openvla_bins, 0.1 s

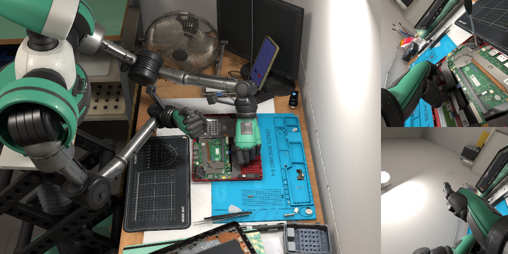R 63 -43 1545, 91 -28 -31, -10 56 -82, 0, tips 54 100 77, 23 46 56, 5 45 53, -12 42 46, -29 41 43. L 156 99 1698, 5 72 69, 3 -69 72, 1, tips 18 -35 106, 18 -59 108, 7 -43 74, -10 -40 65, -21 -39 59. Base. Camera 1246, -6 -73 -68

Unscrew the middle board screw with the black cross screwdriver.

128 128 129 128 126 126 0 128 128 128 128 128 128 128 128 128 128 128 128 128 128 128 128 128 128 128 128 128 7 128 128 128 128 128 128 128 128 128 128 128 128 128 128 128 128 128 128
